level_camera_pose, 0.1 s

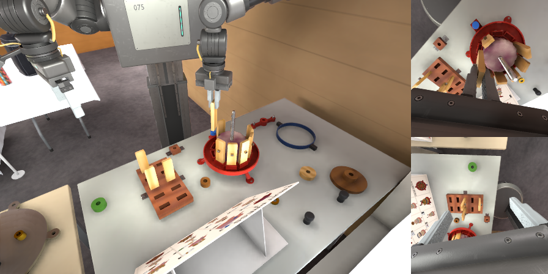R -363 289 478, 0 100 0, -73 0 69, 110. L 17 407 644, 0 100 1, 93 0 -37, 11. Base. Camera 669, -2 65 76, 100 3 0
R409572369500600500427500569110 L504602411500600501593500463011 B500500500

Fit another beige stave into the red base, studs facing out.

L504613411499600500593500463000
